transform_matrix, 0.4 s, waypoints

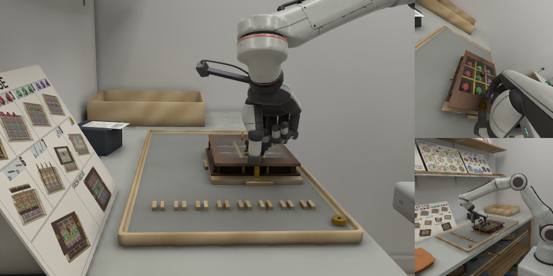R 583 57 65, 0 -1 -100, -38 -92 1, 18, tips 24 39 155, 24 94 157, 9 62 104, -14 56 91, -31 56 83. Base. Camera 765 954 332, -7 -97 -23, -100 7 2
matrix: 0.925 -0.381 -0.002 0.583 -0.381 -0.924 -0.014 0.057 0.003 0.014 -1.000 0.065; gripper: 0.018; thumb: 0.024 0.039 0.155; index: 0.024 0.094 0.157; middle: 0.009 0.062 0.104; ring: -0.014 0.056 0.091; little: -0.031 0.056 0.083
base: 0.000 0.000 0.000

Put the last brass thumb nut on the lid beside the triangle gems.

matrix: 0.954 -0.301 -0.001 0.570 -0.301 -0.954 -0.014 0.081 0.003 0.014 -1.000 0.106; gripper: 0.017; thumb: 0.023 0.039 0.155; index: 0.025 0.093 0.156; middle: 0.009 0.062 0.105; ring: -0.014 0.057 0.093; little: -0.030 0.056 0.084
